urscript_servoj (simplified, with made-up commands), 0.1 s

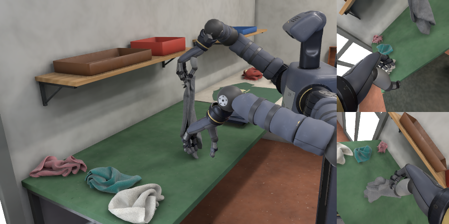R joints 127 24 -90 98 89 -92 78, 506 -39 353, 0 0 -100, 100 -7 0, 0, tips 14 46 121, 22 57 126, 4 58 125, -13 51 122, -28 53 109. L joints 100 80 -84 121 96 -66 7, 459 288 193, 0 0 -100, -82 58 0, 52, tips 15 -13 124, 21 -80 125, 4 -80 125, -13 -81 122, -27 -83 109. Torso joints 605. Base. Camera 479 1228 647, 9 -94 -32, -100 -7 -5
right: servoj([2.2166, 0.4150, -1.5781, 1.7124, 1.5612, -1.6049, 1.3585])
right: rq_move(255)
right: set_thumb([0.014, 0.046, 0.121])
right: set_index([0.022, 0.057, 0.126])
right: set_middle([0.004, 0.058, 0.125])
right: set_ring([-0.013, 0.051, 0.122])
right: set_little([-0.028, 0.053, 0.109])
left: servoj([1.7500, 1.4025, -1.4717, 2.1065, 1.6695, -1.1471, 0.1163])
left: rq_move(118)
left: set_thumb([0.015, -0.013, 0.124])
left: set_index([0.021, -0.080, 0.125])
left: set_middle([0.004, -0.080, 0.125])
left: set_ring([-0.013, -0.081, 0.122])
left: set_little([-0.027, -0.083, 0.109])
set_torso([0.605])
set_base([0.000, 0.000, 0.0000])

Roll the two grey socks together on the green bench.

right: servoj([2.2523, 0.4347, -1.5340, 1.7651, 1.6009, -1.6371, 1.3736])
right: set_thumb([0.021, 0.079, 0.100])
right: set_index([0.019, 0.031, 0.113])
right: set_middle([0.004, 0.046, 0.119])
right: set_ring([-0.013, 0.050, 0.122])
right: set_little([-0.027, 0.053, 0.109])
left: servoj([1.7502, 1.4021, -1.4718, 2.1072, 1.6687, -1.1472, 0.1173])
left: rq_move(117)
left: set_thumb([0.015, -0.014, 0.124])
left: set_middle([0.004, -0.079, 0.125])
